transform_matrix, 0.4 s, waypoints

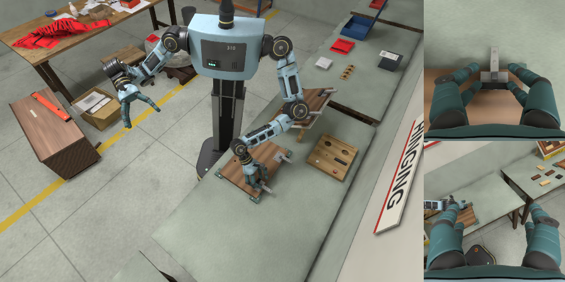R 467 -258 415, 58 63 -51, 62 -75 -22, 112, tips 19 -66 131, 19 66 131, -19 66 131, -19 -66 131. L 477 255 63, 29 57 -77, 90 -44 1, 47, tips 18 30 131, 19 -33 131, -19 -31 131, -19 31 131. Base. Camera 983 154 1067, -56 -15 -81, -21 98 -3
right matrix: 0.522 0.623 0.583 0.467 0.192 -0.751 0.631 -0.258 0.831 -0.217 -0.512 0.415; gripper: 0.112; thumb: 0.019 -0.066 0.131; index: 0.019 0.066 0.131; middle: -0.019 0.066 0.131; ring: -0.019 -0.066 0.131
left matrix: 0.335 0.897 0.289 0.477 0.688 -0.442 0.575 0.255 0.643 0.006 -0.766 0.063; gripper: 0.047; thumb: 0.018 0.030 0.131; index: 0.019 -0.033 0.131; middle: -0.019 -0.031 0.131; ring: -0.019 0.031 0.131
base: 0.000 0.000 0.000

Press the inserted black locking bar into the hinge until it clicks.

right matrix: 0.522 0.623 0.583 0.467 0.194 -0.752 0.630 -0.259 0.831 -0.216 -0.513 0.415
left matrix: 0.335 0.897 0.289 0.477 0.689 -0.442 0.575 0.255 0.643 0.006 -0.766 0.050; gripper: 0.027; thumb: 0.018 0.019 0.129; index: 0.019 -0.017 0.129; middle: -0.019 -0.016 0.128; ring: -0.019 0.016 0.128
